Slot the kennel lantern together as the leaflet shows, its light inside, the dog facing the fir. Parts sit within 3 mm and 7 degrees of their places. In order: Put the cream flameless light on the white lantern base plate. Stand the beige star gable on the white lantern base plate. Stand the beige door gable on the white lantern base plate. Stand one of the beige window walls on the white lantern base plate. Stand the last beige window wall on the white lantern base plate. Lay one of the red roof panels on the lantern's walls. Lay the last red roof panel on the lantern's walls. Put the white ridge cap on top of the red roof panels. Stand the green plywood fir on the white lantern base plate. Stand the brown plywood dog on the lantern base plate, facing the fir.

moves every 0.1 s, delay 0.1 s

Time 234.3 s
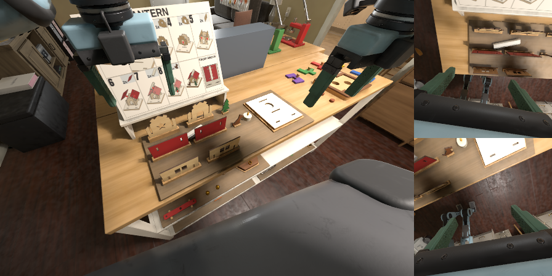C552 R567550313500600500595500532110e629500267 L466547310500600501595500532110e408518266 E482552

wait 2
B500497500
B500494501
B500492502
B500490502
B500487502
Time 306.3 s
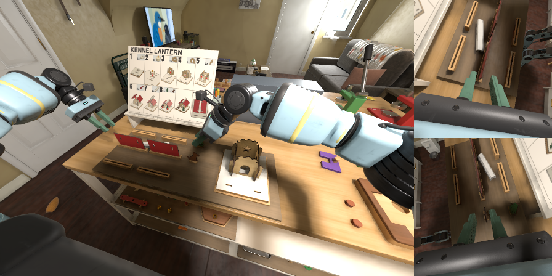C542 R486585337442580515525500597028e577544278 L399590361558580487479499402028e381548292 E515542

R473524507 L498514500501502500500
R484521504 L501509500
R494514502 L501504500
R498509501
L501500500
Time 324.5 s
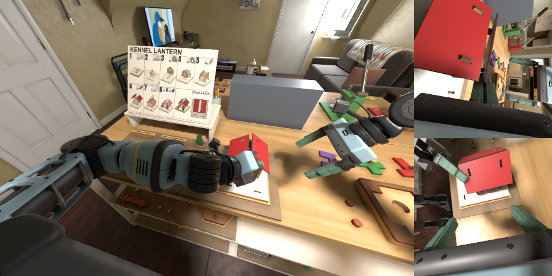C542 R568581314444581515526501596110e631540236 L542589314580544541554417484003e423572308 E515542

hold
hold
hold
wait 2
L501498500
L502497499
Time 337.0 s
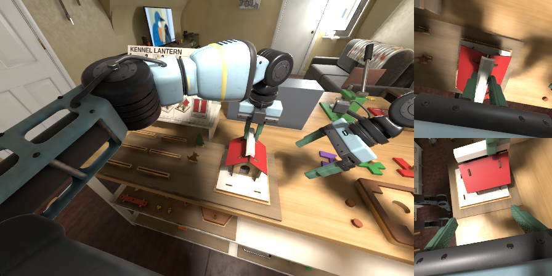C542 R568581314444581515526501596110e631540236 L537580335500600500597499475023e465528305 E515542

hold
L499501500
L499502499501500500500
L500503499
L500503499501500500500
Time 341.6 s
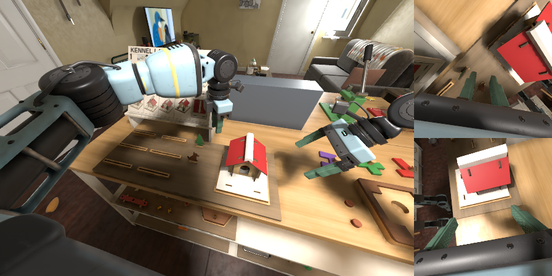C542 R568582314444581515526501596110e631540236 L508583351500600501529501404028e441532311 E515542

L482505510500518500500
L483505510500518501500
L483505510500518501500
L483505510500517500500
L484506509500516500500
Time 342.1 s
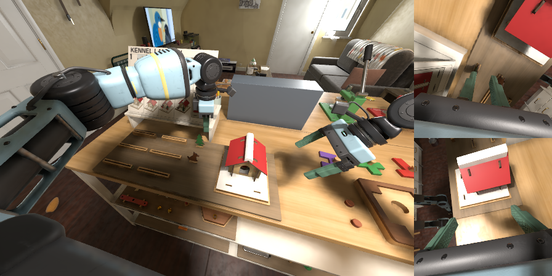C542 R568582314444581515526501596110e631540236 L498585356500600501496501400028e434535312 E515542

L486507508500513500500
L491509505500509500500e494501500
L496509503500505500500
L498507501
L499504501
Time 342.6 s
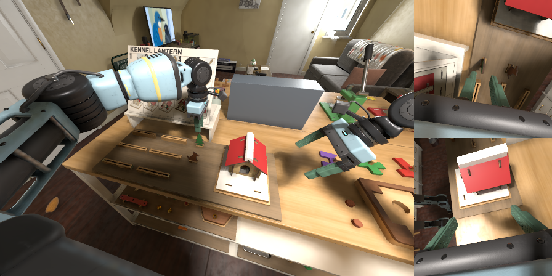C542 R568581314444581515526501596110e631540236 L492589359500600501474501403028e430536312 E515542

hold
hold
L501503499
L500508499
L500515499499500500500
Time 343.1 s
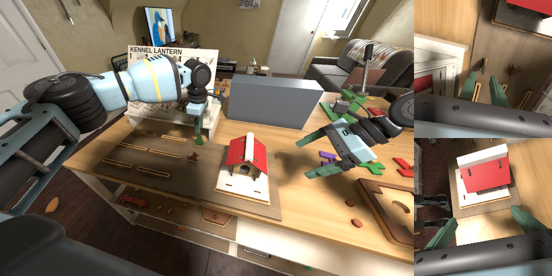C542 R568581314444581515526501596110e631540236 L492590359500600501475501403028e430537312 E515542

L500519499
L500520499
L500518500
L500514500
L500510500
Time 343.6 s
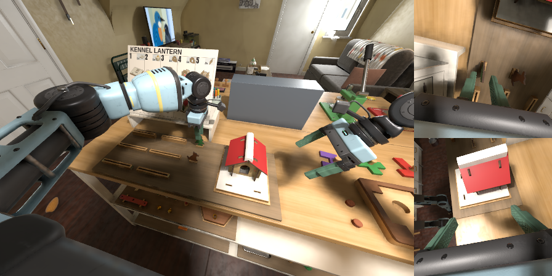C542 R568581314444581515526501596110e631540236 L492600359500600500475500403028e430542312 E515542

L500506500
L500504500
hold
hold
L500500500500500500472
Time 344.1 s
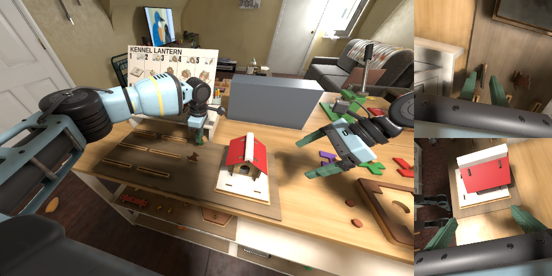C542 R568581314444581515526501596110e631540236 L492603359500600500475500403028e430544312 E515542

hold
hold
hold
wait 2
L500499499
L500496499
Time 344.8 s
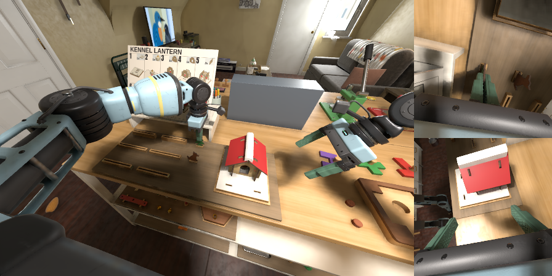C542 R568581314444581515526501596110e631540236 L492603359500600501475501403003e430544312 E515542

L500492499
L500489500
L500489500
L500492500
L500495500
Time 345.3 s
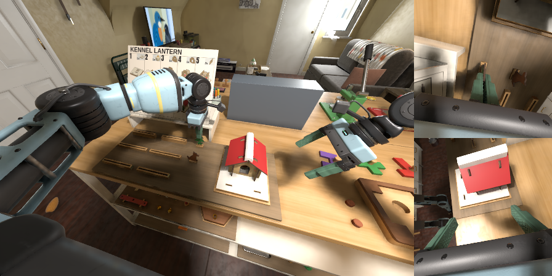C542 R568581314444581515526501596110e631540236 L492599359500600500475500403003e430542312 E515542

hold
hold
hold
L500494500e501493500
L500486500
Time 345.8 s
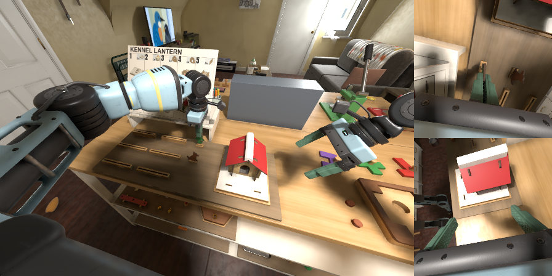C542 R568581314444581515526501596110e631540236 L492598359500600500475500403003e430541312 E515542

L502472498
L504462496
L511458488
L518460479e507477496
L525468471
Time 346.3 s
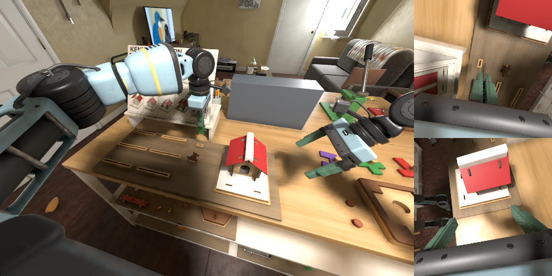C542 R568581314444581515526501596110e631540236 L495580355500600501475501403003e431533311 E515542

L530479465
L533487462
L534490461
L533491461e520492497
L534491461500501499500e520488495
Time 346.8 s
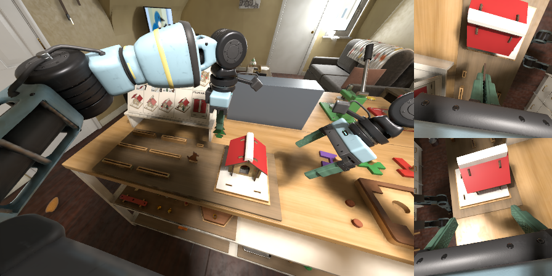C542 R568581314444581514526501596110e631540236 L512570335500600501475501403003e438526310 E515542

L534491461
L534492461
L535494461
L534497462
L531509465e527498492
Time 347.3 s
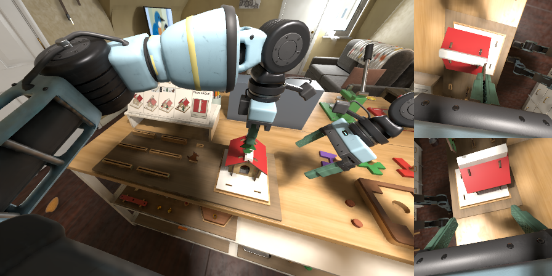C542 R568581314444581515526501596110e631540236 L531566314500600501474501403003e452522307 E515542

L527524470e523505494
L517539480
L508548491
L503547497
L501541499
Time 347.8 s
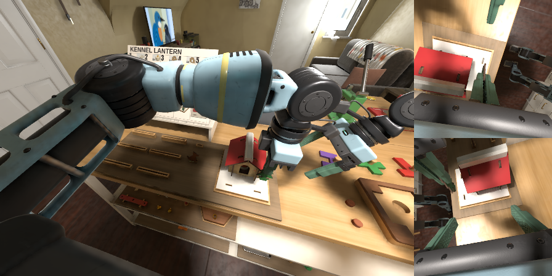C542 R568581314444581515526501596110e631540236 L541584303500600500474501403003e463527305 E515542

L500530500
L500519500e501507501
L499510500
L500505500
L500502501
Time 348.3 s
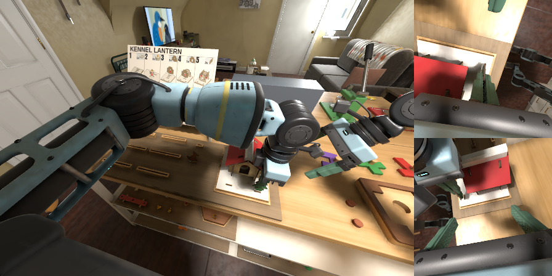C542 R568581314444581515526501596110e631540236 L541596302501600500474501403003e464534307 E515542

hold
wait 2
L500501500
L500502500
L500503500
L500504500
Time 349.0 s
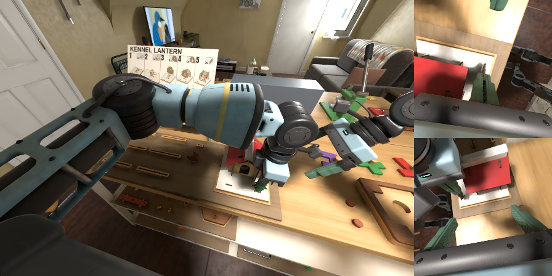C542 R568581314444581515526501596110e631540236 L541597303501600500474501403003e464535307 E515542

L500505500
L500505500
L500505500
L500505500
L500505500
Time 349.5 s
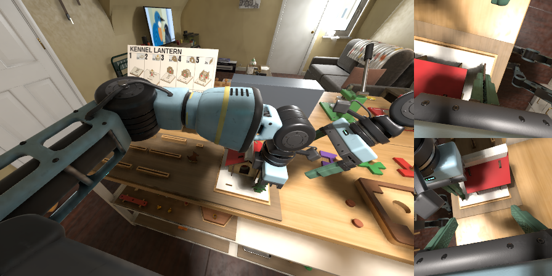C542 R568581314444581515526501596110e631540236 L541599303501600500474501403003e464537307 E515542

L500505500
L500503500
L500502500
hold
hold
L500502500500500500514
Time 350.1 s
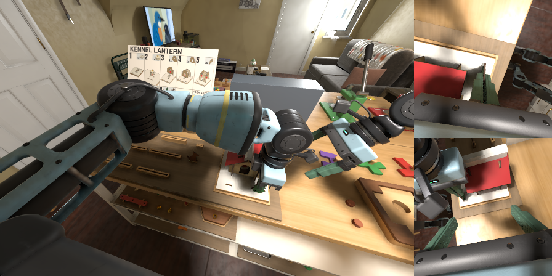C542 R568581314444581515526501596110e631540236 L541601303501600501474501403003e464538307 E515542

L500502500500500500510
hold
hold
L500496500
L500490500
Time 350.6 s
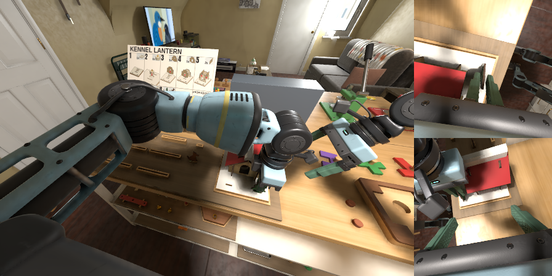C542 R568581314444581515526501596110e631540236 L541602303501600501474501403013e464538307 E515542

L500481500
L500474500
Re500501500 L496470495e496480498
L490467486
L479471487500500499515
